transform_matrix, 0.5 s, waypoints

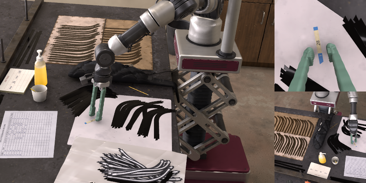R 505 455 26, 10 8 -99, 67 -75 1, 26. Camera 400 1936 1037, -3 -86 -52, -100 -1 7
matrix: 0.739 0.665 0.104 0.505 0.660 -0.746 0.082 0.455 0.132 0.008 -0.991 0.026; gripper: 0.026

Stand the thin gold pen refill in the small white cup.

matrix: 0.642 0.757 0.122 0.448 0.759 -0.650 0.031 0.387 0.103 0.072 -0.992 0.068; gripper: 0.036
